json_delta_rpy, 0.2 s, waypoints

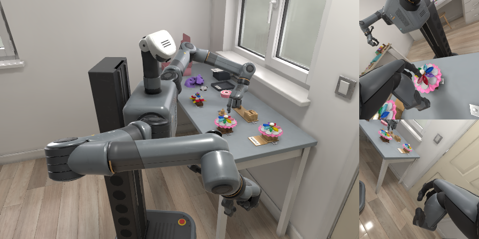R 343 -405 203, -1 0 -100, 74 67 -1, 8, tips 17 29 108, 25 63 109, 6 44 75, -13 40 67. L 419 374 116, -1 0 -100, 47 88 0, 41, tips 17 -7 124, 27 -86 125, 6 -44 75, -13 -40 67. Base. Camera 235 -897 757, -8 87 -49, 100 8 -1

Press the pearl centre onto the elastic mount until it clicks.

{"right": {"thumb": {"thumb_x": 0.1, "thumb_y": 0.1, "thumb_z": 0.0}, "index": {"index_x": 0.4, "index_y": 0.2, "index_z": 0.0}, "middle": {"middle_x": 0.0, "middle_y": 0.0, "middle_z": 0.1}, "ring": {"ring_x": -0.2, "ring_y": 0.0, "ring_z": -0.7}}, "left": {"position": {"x": 0.1, "y": 0.0, "z": -5.1}, "thumb": {"thumb_x": 0.1, "thumb_y": -0.1, "thumb_z": 0.0}, "index": {"index_x": 0.4, "index_y": -0.2, "index_z": 0.0}, "middle": {"middle_x": 0.0, "middle_y": 0.1, "middle_z": 0.3}, "ring": {"ring_x": 0.0, "ring_y": 0.0, "ring_z": 0.1}}}
